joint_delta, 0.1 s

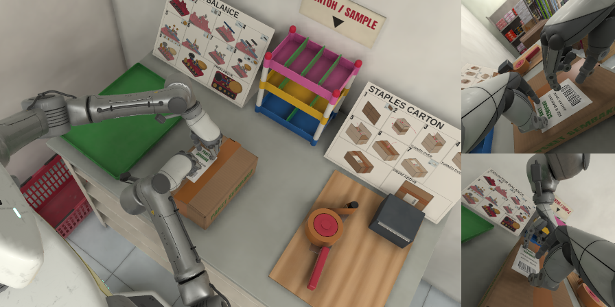R joints 21 2 -57 101 141 80 -117, 521 127 959, 46 0 -89, 89 -1 46, 22, tips 14 20 133, 16 72 135, 7 46 79, -11 44 71. L joints 34 34 -40 91 75 -69 -48, 604 134 942, 1 -1 -100, -4 100 -1, 19, tips 15 -26 135, 16 -76 136, 7 -47 80, -11 -43 71. Torso joints 927. Base. Camera 123 -284 2024, 42 28 -86, 64 -76 6

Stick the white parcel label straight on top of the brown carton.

R497499498504499504497493t501508501i500500500m500500500r500500500 L497499501490505503489509t499510501i500502500m500500500r500500500 B500500500
